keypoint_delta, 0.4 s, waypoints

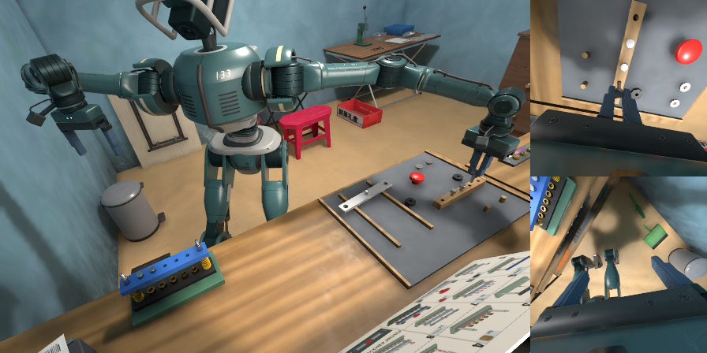R -493 313 606, 0 100 0, -98 0 20, 110. L 564 530 628, 0 100 -1, -43 1 90, 14. Base. Camera 623, -8 60 80, 99 13 0

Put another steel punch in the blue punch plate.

R500500500 L433456481501500495496501506 B500500500
